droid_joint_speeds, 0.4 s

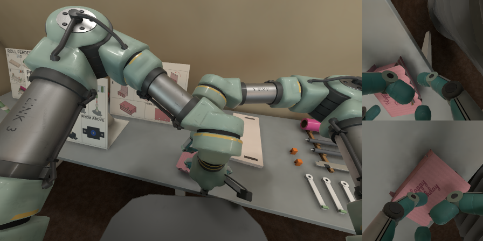R joints 97 23 -91 116 -119 108 70, 406 -54 97, 0 0 -100, -98 20 0, 10, tips 0 -1 147, 17 9 108, -17 10 108. L joints 115 -1 -104 126 -104 78 -91, 294 -55 97, 8 -2 -100, -98 19 -9, 9, tips 0 0 146, 17 -10 108, -16 -9 109. Torso joints 252. Base. Head 3 42. Camera 109 4 514, 74 4 -67, 5 -100 0

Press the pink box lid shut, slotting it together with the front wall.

[0.19, 0.16, -0.01, -0.15, 0.13, 0.09, -0.35, 0.93, 0.000, 0.000, 0.000, 0.000, 0.000, 0.000, 0.000, 0.000, 0.000, 0.00, 0.00, 0.00, 0.00, 0.00, 0.00, 0.00, 0.93, 0.000, 0.000, 0.000, 0.000, 0.000, 0.000, 0.000, 0.000, 0.000, 0.000, 0.000, 0.000, 0.000, 0.00, 0.00]
